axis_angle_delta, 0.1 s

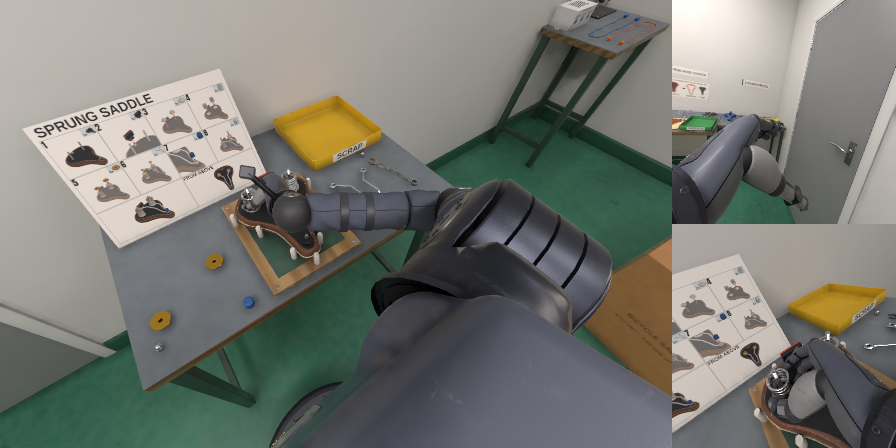R 559 -286 890, 70 33 -64, 42 -91 -1, 30, tips 15 15 124, 15 76 125, 6 45 65, -10 42 58, -22 41 52. L 503 359 1205, 86 7 -50, -17 -89 -42, 96, tips 15 12 123, 21 -106 124, 4 -106 125, -13 -107 122, -28 -104 102. Base. Head -50 53. Camera 97 -57 1416, 38 -46 -80, -77 -64 0

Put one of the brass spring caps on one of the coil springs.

right position: 0.0 0.0 0.0; gripper: 3.1; thumb: 0.0 -0.1 0.0; index: 0.0 0.3 0.0; middle: 0.0 -0.1 0.6; ring: 0.0 -0.1 0.6; little: 0.1 -0.1 0.4
left position: 0.0 0.0 0.0
base: 0.0 0.0 0.0
head: 0.1 0.0
